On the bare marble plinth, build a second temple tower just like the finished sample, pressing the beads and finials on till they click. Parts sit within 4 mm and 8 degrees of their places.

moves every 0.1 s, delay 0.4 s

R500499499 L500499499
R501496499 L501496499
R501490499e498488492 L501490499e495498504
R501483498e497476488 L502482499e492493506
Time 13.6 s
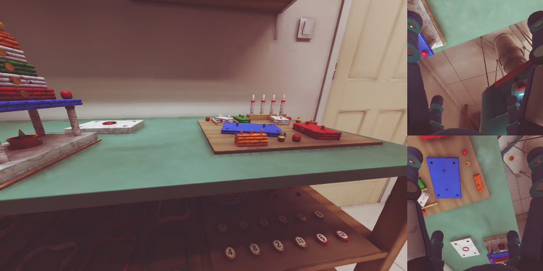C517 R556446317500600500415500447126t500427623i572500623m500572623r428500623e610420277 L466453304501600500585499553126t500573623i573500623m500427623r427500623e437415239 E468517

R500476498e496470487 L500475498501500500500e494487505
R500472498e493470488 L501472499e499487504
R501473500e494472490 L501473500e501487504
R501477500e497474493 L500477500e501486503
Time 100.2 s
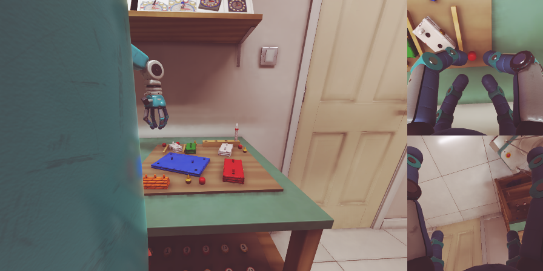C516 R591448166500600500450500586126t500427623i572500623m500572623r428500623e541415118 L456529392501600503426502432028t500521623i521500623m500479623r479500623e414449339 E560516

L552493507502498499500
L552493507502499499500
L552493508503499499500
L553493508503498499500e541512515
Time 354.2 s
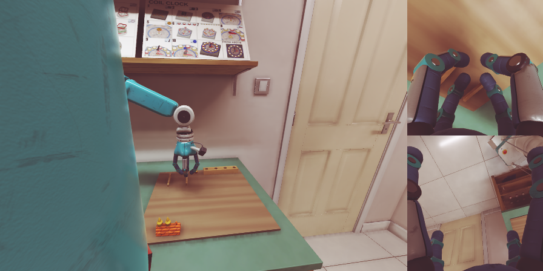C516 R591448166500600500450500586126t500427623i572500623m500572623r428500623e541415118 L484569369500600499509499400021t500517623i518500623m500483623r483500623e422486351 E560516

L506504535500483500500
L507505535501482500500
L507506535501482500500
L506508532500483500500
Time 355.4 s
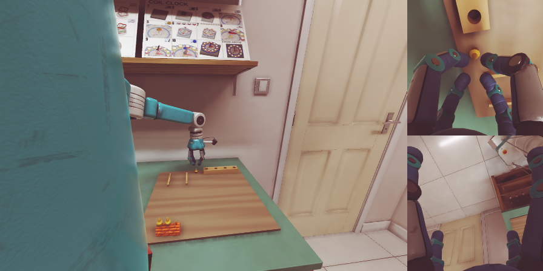C516 R591448166500600500450500586126t500427623i572500623m500572623r428500623e541415118 L491579404501600500567499425021t500517623i518500623m500483623r483500623e443504354 E560516

L499499499
hold
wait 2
L499500500
L498502500
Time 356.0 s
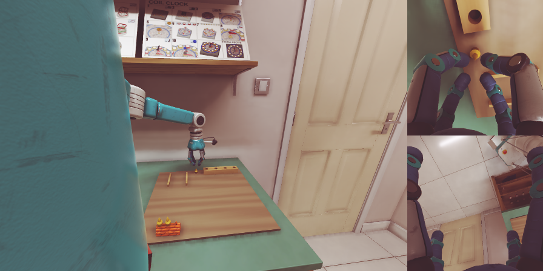C516 R591448166500600500450500586126t500427623i572500623m500572623r428500623e541415118 L491579403501600500567500426021t500517623i518500623m500483623r483500623e443504354 E560516

L498504500
L498505500
L499504499
L499504499500500501500
L499504500
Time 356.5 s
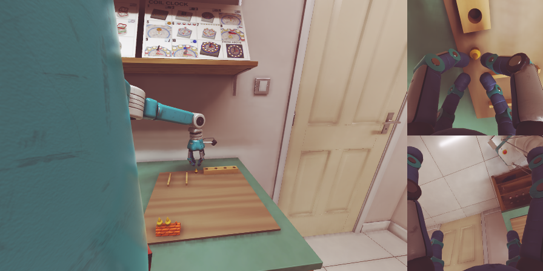C516 R591448166500600500450500586126t500427623i572500623m500572623r428500623e541415118 L490580404501600500567500426021t500517623i518500623m500483623r483500623e443505353 E560516

L499505500
L499505500
L499505500
L499504500
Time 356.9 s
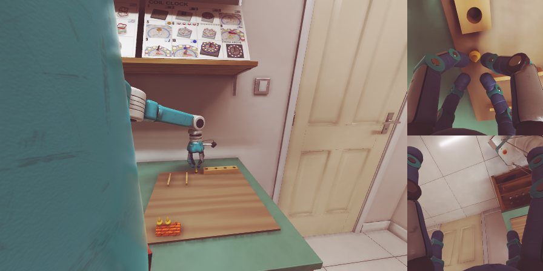C516 R591448166500600500450500586126t500427623i572500623m500572623r428500623e541415118 L490583404500600500567500426021t500517623i518500623m500483623r483500623e444506353 E560516

L499504500
L499505500
L500505500
L500504500
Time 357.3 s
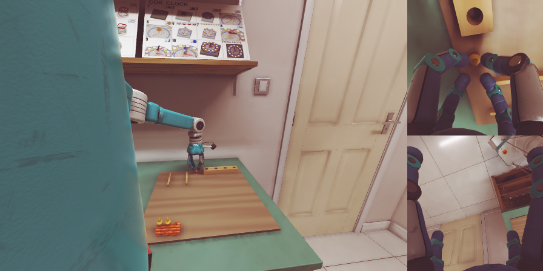C516 R591448166500600500450500586126t500427623i572500623m500572623r428500623e541415118 L490585404500600500567500426021t500517623i518500623m500483623r483500623e445507353 E560516

L500504500
L500505499
L499505499
L499505500
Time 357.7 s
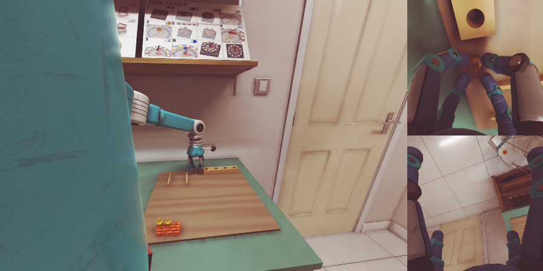C516 R591448166500600500450500586126t500427623i572500623m500572623r428500623e541415118 L489588404500600500567500426021t500517623i518500623m500483623r483500623e446509352 E560516

L500503500
hold
hold
L500499500t500496500i497500500m500503500r504500500
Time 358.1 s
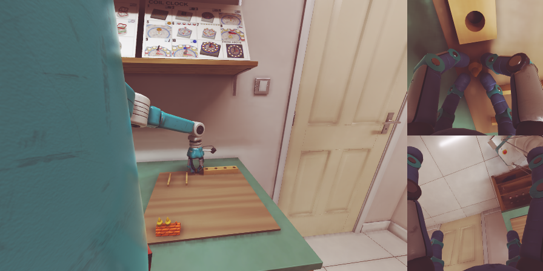C516 R591448166500600500450500586126t500427623i572500623m500572623r428500623e541415118 L489590404500600500567500426021t500517623i518500623m500483623r483500623e446510352 E560516

L500500501t500494500i495500500m500504500r505500500
L500500500m500504500r505500500
L499499499t500494500i495500500m500505500r506500500
Lt500498500i495500500m500500501r506500500
Lt500497498i497500498m500503498r504500498
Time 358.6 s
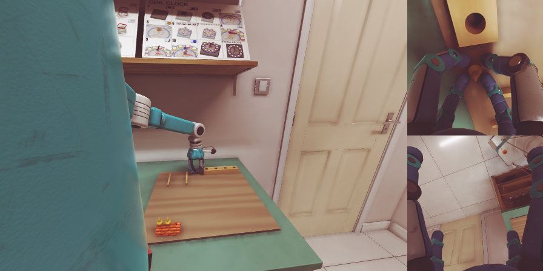C516 R591448166500600500450500586126t500427623i572500623m500572623r428500623e541415118 L490591404500600500567500426018t500516624i517500623m500484623r484500623e447511352 E560516

Lt500493495i490500494m500510494r510500494
Lt500489493i485500491m500516491r515500490
Lt500488494i484500491m500517491r517500490
L500498500t500489494m500516491
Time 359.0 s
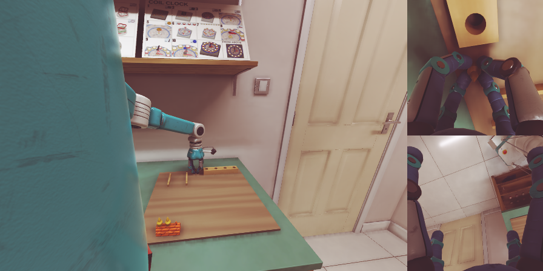C516 R591448166500600500450500586126t500427623i572500623m500572623r428500623e541415118 L490591404500600500567500426013t500512624i514500624m500485624r488500625e447511352 E560516

L500493500
L499488498500501500500
L498480493500504500500
L497475487500507500500
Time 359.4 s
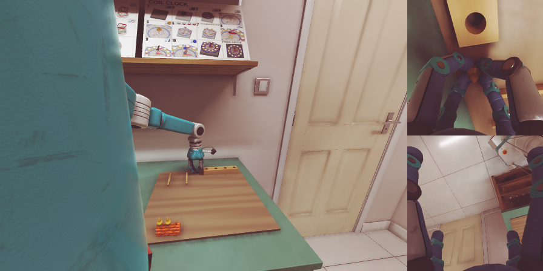C516 R591448166500600500450500586126t500427623i572500623m500572623r428500623e541415118 L489591404500600500567500426010t500510623i512500622m500487622r489500623e447511352 E560516

L496479479500512500500
L495487470499516500500e475482500
L495492465499518500500
L495493465500518500500
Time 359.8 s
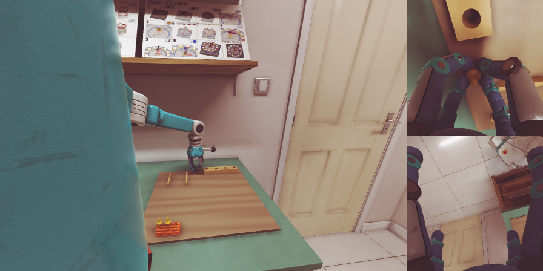C516 R591448166500600500450500586126t500427623i572500623m500572623r428500623e541415118 L489585402500600500564500423009t500510623i512500622m500487622r489500623e441506353 E560516

L495494465500517500500
L494494465499517500500
L495494465499518500500
L495494465499518500500
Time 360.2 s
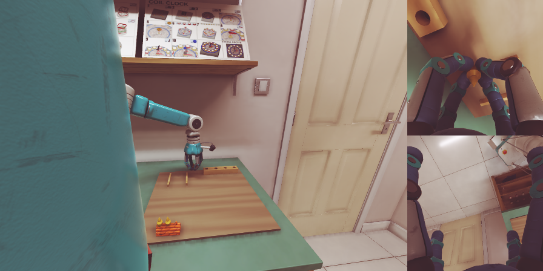C516 R591448166500600500450500586126t500427623i572500623m500572623r428500623e541415118 L488580389499600500544500410009t500510623i512500622m500487622r489500623e431499352 E560516

L495494466500517499500
L494494466500518499500
L494494465499518500500
L495494465499517501500
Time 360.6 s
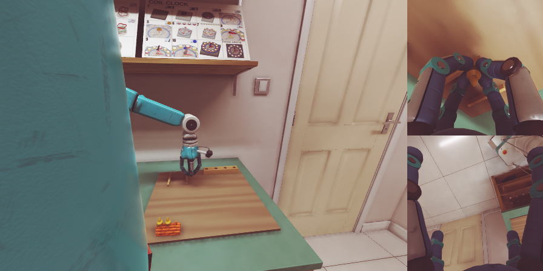C516 R591448166500600500450500586126t500427623i572500623m500572623r428500623e541415118 L486578374499600500519500402009t500510623i512500622m500487622r489500623e424493351 E560516

L495494465500517500500
L495495466500518500500
L495495466500518500500
L495494466500518500500
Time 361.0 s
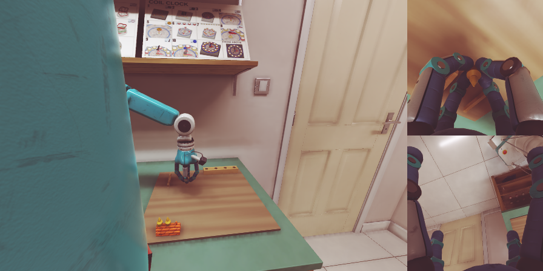C516 R591448166500600500450500586126t500427623i572500623m500572623r428500623e541415118 L484576361500600500495500400009t500510623i512500622m500487622r489500623e421488350 E560516

L495494465499517500500
L495494465499517500500
L495495466500518500500
L496498468500517499500
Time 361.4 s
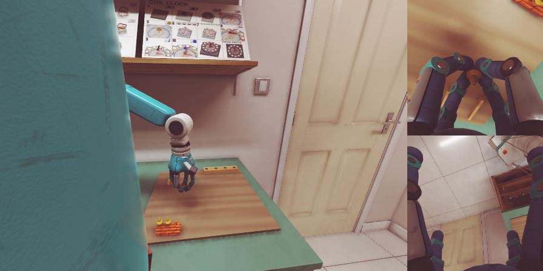C516 R591448166500600500450500586126t500427623i572500623m500572623r428500623e541415118 L482574346499600500469500405009t500510623i512500622m500487622r489500623e419485350 E560516

L497506477500513500500
L498512488500508500500
L500510495499504500500
hold
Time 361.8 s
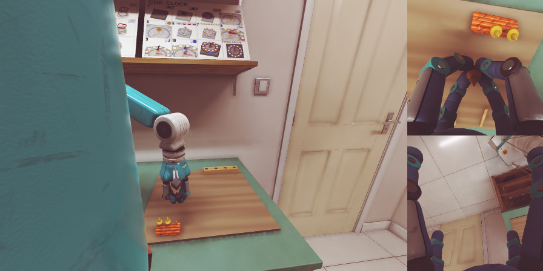C516 R591448166500600500450500586126t500427623i572500623m500572623r428500623e541415118 L480572329500600500443500418009t500510623i512500622m500487622r489500623e419486349 E560516

hold
L499498500501500500500
hold
hold
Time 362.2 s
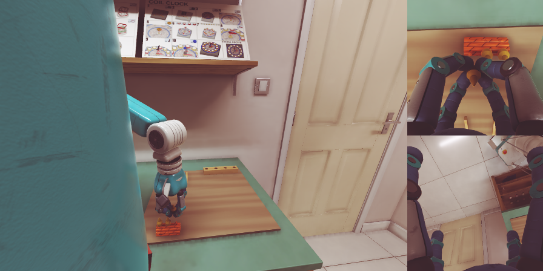C516 R591448166500600500450500586126t500427623i572500623m500572623r428500623e541415118 L479576324500600500434500424009t500510623i512500622m500487622r489500623e419491349 E560516

L500500500t500491495i485499492m501515492r516499491
L500502500i485499492m501515492r516499491
L501503500i485499492m501515492r516499491
L501504500i485499492m501515492r515499491
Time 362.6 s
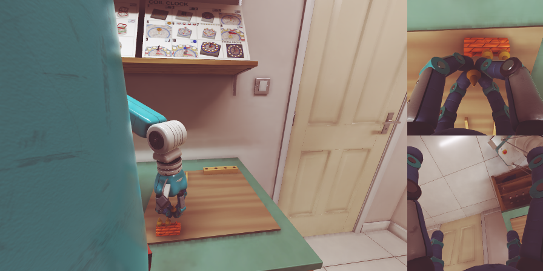C516 R591448166500600500450500586126t500427623i572500623m500572623r428500623e541415118 L479576324500600500434500425009t500510623i512500622m500487622r489500623e419491349 E560516

L501505500i485499492m501515492r515499491
L501505500i485499492m501515492r515499491
L501505501i485499492m501515492r515499491
L501504501i485499492m501515492r515499491
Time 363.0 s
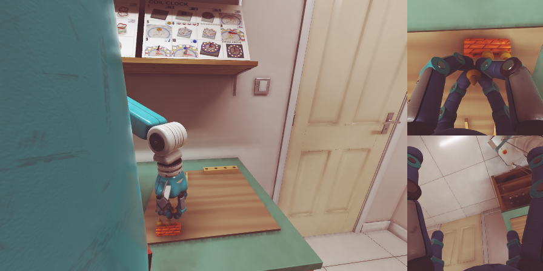C516 R591448166500600500450500586126t500427623i572500623m500572623r428500623e541415118 L479578325500600500434500425009t500510623i512500622m500487622r489500623e419493349 E560516

L501504500i485499492m501515492r515499491
L501505500i485499492m501515492r515499491
L501505500i485498492m501515492r515498491
L501504500i485498492m501515492r515498491
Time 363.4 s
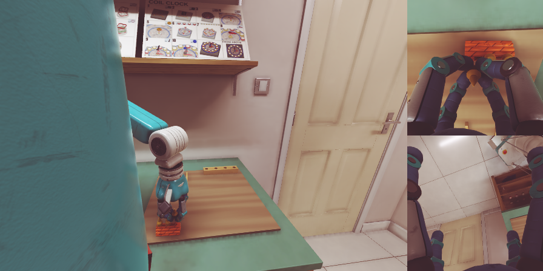C516 R591448166500600500450500586126t500427623i572500623m500572623r428500623e541415118 L480580325500600500434500425009t500510623i512500622m500487622r489500623e419496348 E560516

L500504500i485498491m501515492r515498491
L500505500i485498491m501515492r515498491
L500505500i485498491m501515491r515498490
L500504500i485498492m501515492r515498491
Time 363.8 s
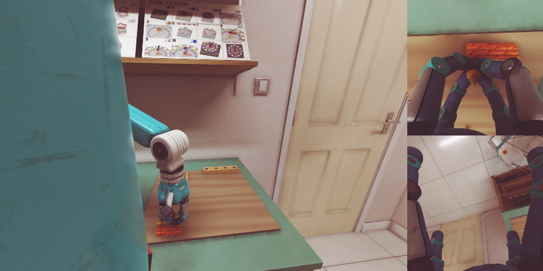C516 R591448166500600500450500586126t500427623i572500623m500572623r428500623e541415118 L480582325500600500434500425009t500510623i512500622m500487622r489500623e419498348 E560516

Li485498492m501515492r515498491
Li485498492m501515492r515498491
Li485498491m501515491r515498491
Li485498491m501515491r515498491
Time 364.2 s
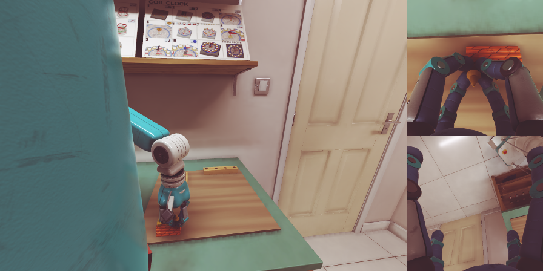C516 R591448166500600500450500586126t500427623i572500623m500572623r428500623e541415118 L480585325500600500434500425009t500510623i512500622m500487622r489500622e420500348 E560516

Lt500493497i488499494m501512494r512499494
Lt500498499i496500498m500504498r504500498
Lt500501500i501500500m500499500r499500500
Lt500502500i502500500m500498500r498500500
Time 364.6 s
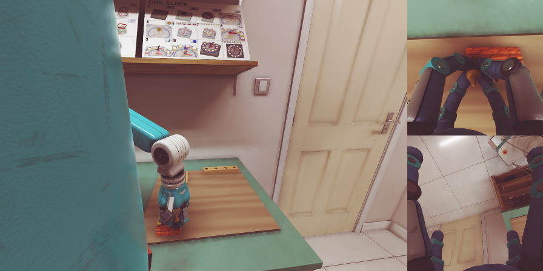C516 R591448166500600500450500586126t500427623i572500623m500572623r428500623e541415118 L480585325500600500434500425009t500510623i512500622m500488622r489500622e420500347 E560516

Lt500503500i503500500m500497500r497500500
L500498500t500503500i503500500m500497500r497500500
L500497500
L500493500t500503500m500499500r497500500
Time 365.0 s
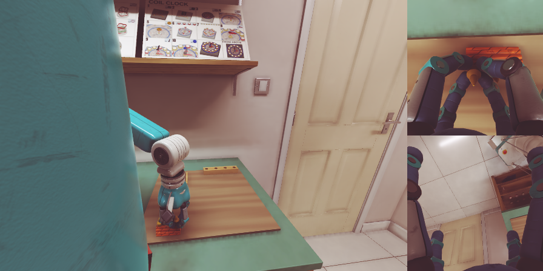C516 R591448166500600500450500586126t500427623i572500623m500572623r428500623e541415118 L480585325500600500434500425013t500512623i514500623m500486623r487500623e420500347 E560516

L500489500
L500491500t500502500i501500500
hold
Lt500501500
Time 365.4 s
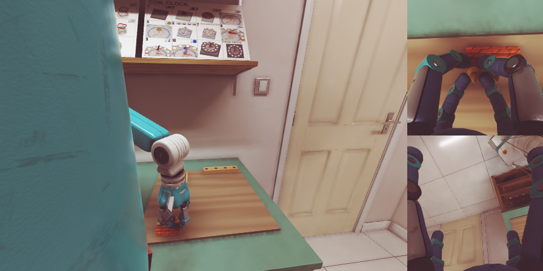C516 R591448166500600500450500586126t500427623i572500623m500572623r428500623e541415118 L480584325500600500434500425019t500515623i516500623m500483623r485500623e420499348 E560516

L500499500
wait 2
Lt500495500i496500500m500504500r504500500
L500498500
L501498500t500495500i496500500r504500500
Lt500496500i496500500m500504500r504500500
Lt500497498i495500498m500504498r505500498
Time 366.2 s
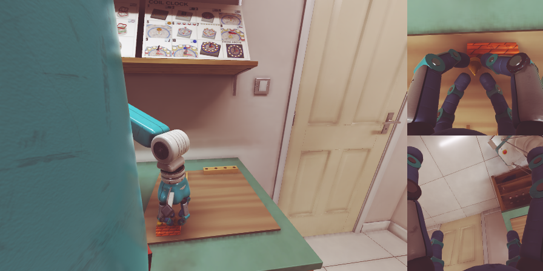C516 R591448166500600500450500586126t500427623i572500623m500572623r428500623e541415118 L480582325500600500434500425021t500517623i517500623m500483623r483500623e420498348 E560516

L499499500t500490494i485500492m500514492r515500492
L499500500t500498499i497500499m500503499r503500499
L500503500t500494498i492500496m500508497r508500496
L500505500t500489494i485500490m500514491r516500490
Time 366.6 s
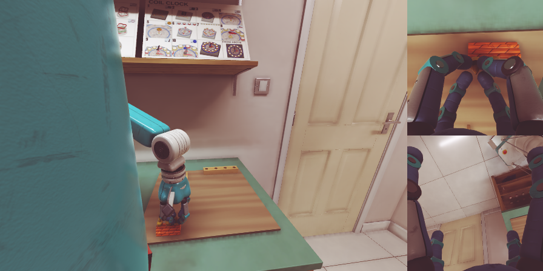C516 R591448166500600500450500586126t500427623i572500623m500572623r428500623e541415118 L481582325500600500434500425010t500511623i513500623m500488623r488500623e420498348 E560516

L499506500t500486491i481500486m500519487r520500486
L499509500t500488492i483500489m500517489r518500488
L500510500t500490494i485500491m500515491r516500490
L500499501
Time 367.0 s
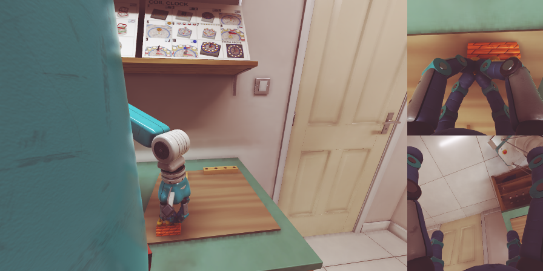C516 R591448166500600500450500586126t500427623i572500623m500572623r428500623e541415118 L481582325500600500434500425003t500508621i508500621m500492621r492500621e420498348 E560516

hold
L500501500
Lr515500491
L499501500
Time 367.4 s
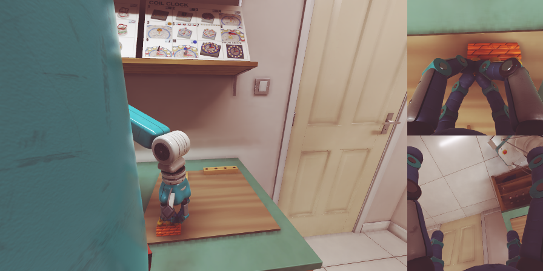C516 R591448166500600501450500586126t500427623i572500623m500572623r428500623e541415118 L481582326500600501434500425002t500507621i508500621m500492621r492500621e420498349 E560516

hold
Lt500492495i488500493m500511493r511500493
L499500500t500497499i496500498m500504498r504500498
Lt500501500i501500500m500499500r499500500
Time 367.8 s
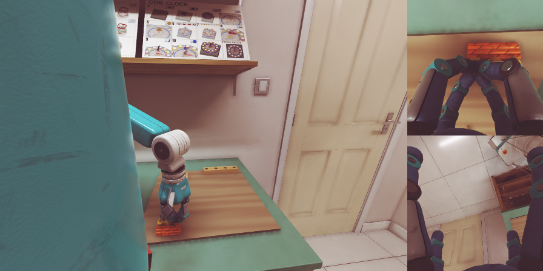C516 R591448166500600501450500586126t500427623i572500623m500572623r428500623e541415118 L481582325500600500434500425001t500507621i508500621m500492621r492500621e420498348 E560516

Lt500502500i502500500m500498500r498500500
L500499500t500503500i503500500m500497500r497500500
L500496500t500504500i504500500m500496500r496500500
L499492500t500515500i515500501m500485501r485500501
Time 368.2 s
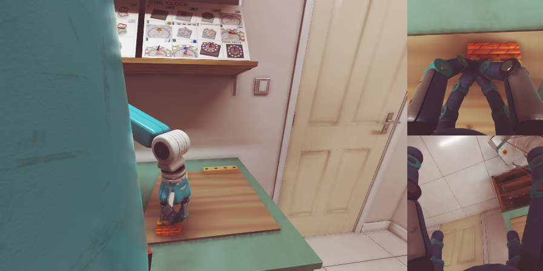C516 R591448166500600500450500586126t500427623i572500623m500572623r428500623e541415118 L481582325500600500434500425002t500508622i508500621m500492621r492500621e420498348 E560516

L496486500t500522501i522500502m500477502r478500502
L492483499t500520501i520500502r480500502
L487488499t500512501r486500501
L484495499499499500500
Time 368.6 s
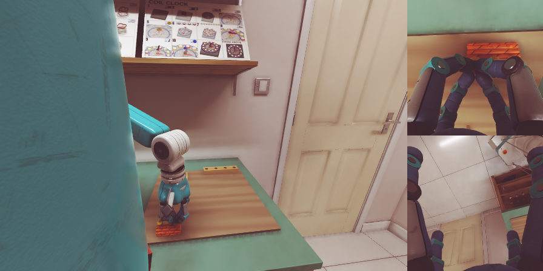C516 R591448166500600500450500586126t500427623i572500623m500572623r428500623e541415118 L481581325500600500434500425010t500512622i511500621m500489621r489500621e420497348 E560516

L489499499i503500500
L495499499
L499499500m500499500
hold
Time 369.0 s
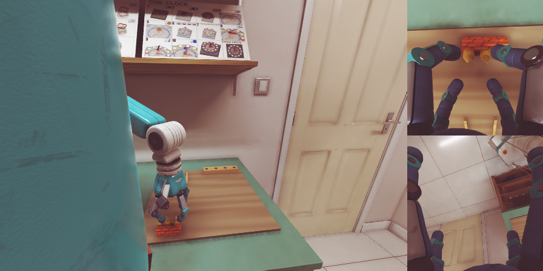C516 R591448166500600500450500586126t500427623i572500623m500572623r428500623e541415118 L476576325500600500434500424052t500533623i532500623m500468623r468500623e417488348 E560516

hold
hold
L500509499
L501519499
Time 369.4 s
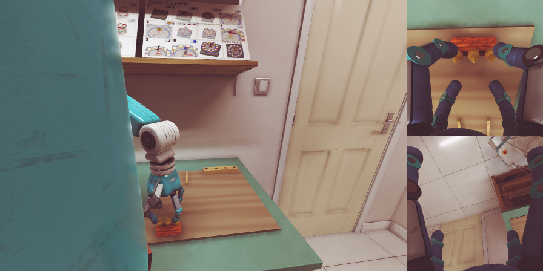C516 R591448166500600500450500586126t500427623i572500623m500572623r428500623e541415118 L475576325500600499435499424054t500534623i534500623m500466623r466500623e416487348 E560516

L501525499500499499500
L501526500
L500522500
L500516499
L500508500
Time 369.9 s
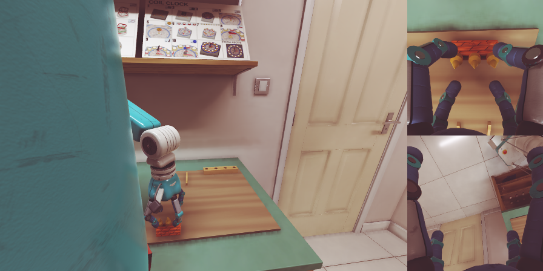C516 R591448166500600500450500586126t500427623i572500623m500572623r428500623e541415118 L475582325500600499435499424054t500534623i534500623m500466623r466500623e416494347 E560516

hold
hold
hold
Lt500495500i495500500m500504500r505500500
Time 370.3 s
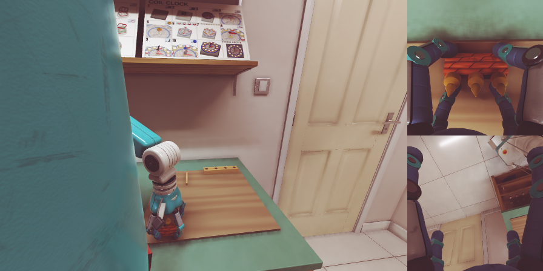C516 R591448166500600500450500586126t500427623i572500623m500572623r428500623e541415118 L475591324500600499436500423055t500534623i534500623m500466623r466500623e416501345 E560516

L500500500
L500499500i495500500
Lt500495500i495500500m500504500r504500500
Li495500500m500504500r504500500
Lt500495500i495500500m500504500r504500500
Lt500499500i499500500m500500501r501500500
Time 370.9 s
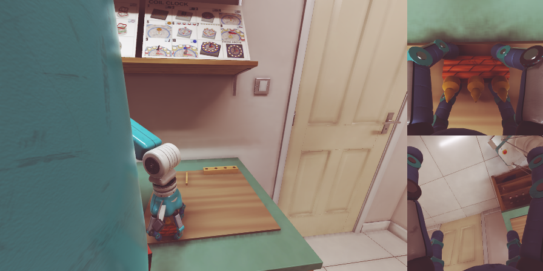C516 R591448166500600500450500586126t500427623i572500623m500572623r428500623e541415118 L475591325500600500436500423048t500530623i530500623m500469623r469500623e416501345 E560516

Lt500495498i493500497m500507498r507500497
Lt500491496i486500494m500514495r514500495
Lt500487494i482500492m500519492r519500492
Lt500488495m500517493r518500493
L500498499
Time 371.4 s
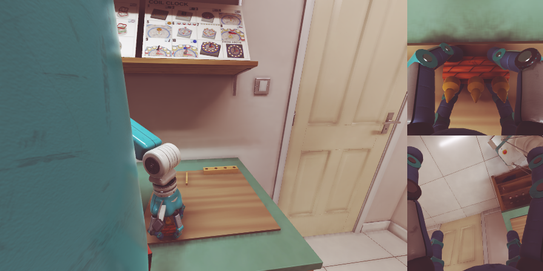C516 R591448166500600500450500586126t500427623i572500623m500572623r428500623e541415118 L475591325500600500436500423043t500527623i527500624m500471623r472500623e416501345 E560516

L500494499i484500494
L499489500
L496481503
L491475506
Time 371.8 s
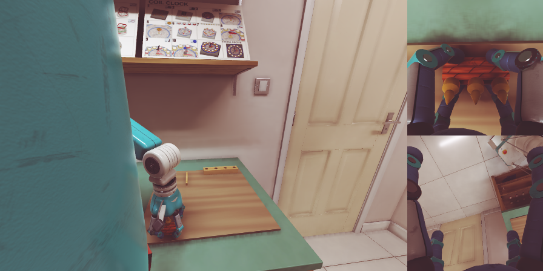C516 R591448166500600500450500586126t500427623i572500623m500572623r428500623e541415118 L475591325500600500436500423038t500525622i525500622m500473622r474500622e416501345 E560516

L480473513
L468476521
L462479525500501500500
L461481526
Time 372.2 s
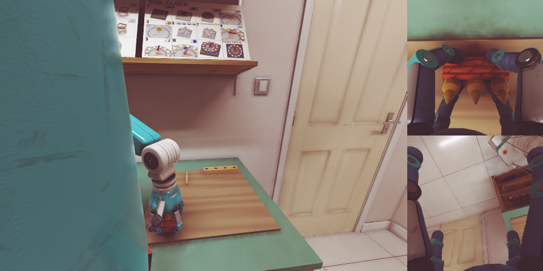C516 R591448166500600500450500586126t500427623i572500623m500572623r428500623e541415118 L474585325500600500436500424038t500525622i525500622m500473622r474500622e415492347 E560516

L461482527500501500500
L461482527
L460482526500501500500
L462483524
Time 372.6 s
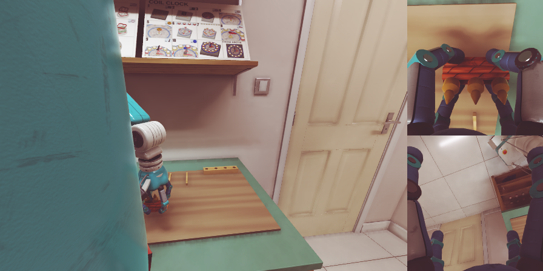C516 R591448166500600500450500586126t500427623i572500623m500572623r428500623e541415118 L463577333501600500435500424038t500525622i525500622m500473622r474500622e415470347 E560516

L472487519e522480496
L482492512e515490499
L487495509500501500500e505496499
L488495509e488498495
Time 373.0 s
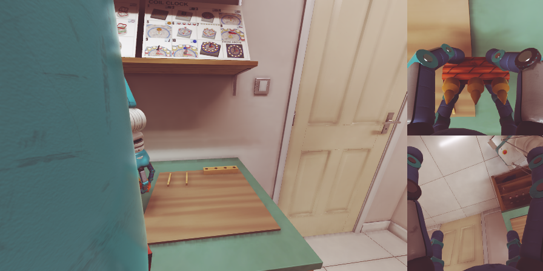C516 R591448166500600500450500586126t500427623i572500623m500572623r428500623e541415118 L444568346500600500433500425038t500525622i525500622m500473622r474500622e428443343 E560516

L489495509e480500493
L490499506499501500500
L491507505
L494510503
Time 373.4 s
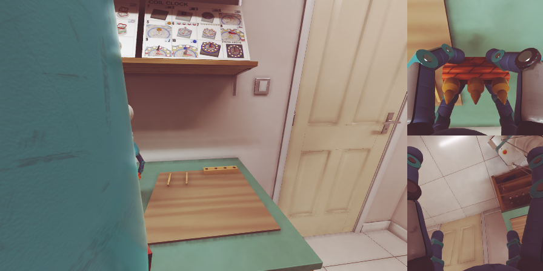C516 R591448166500600500450500586126t500427623i572500623m500572623r428500623e541415118 L436565352500600500433501426038t500525622i525500622m500473622r474500622e430440341 E560516

L497506502
hold
hold
hold
